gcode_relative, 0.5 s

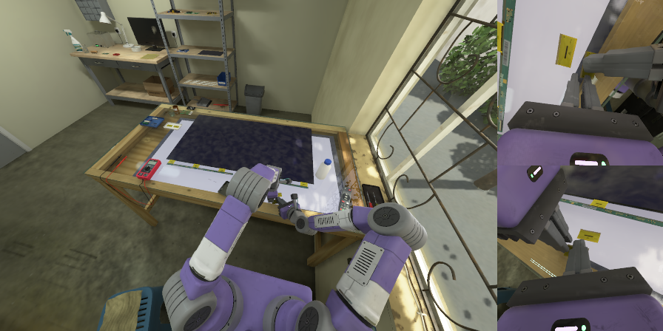R 505 -40 19, 69 52 -50, 60 -80 0, 0. L 506 4 13, 2 -6 -100, -96 -28 0, 11. Camera 45 18 808, 63 15 -76, 23 -97 0

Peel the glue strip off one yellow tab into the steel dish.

T2 G91 G1 X0.0 Y0.0 Z0.0 A0.0 B-0.1 C0.0 S2.8
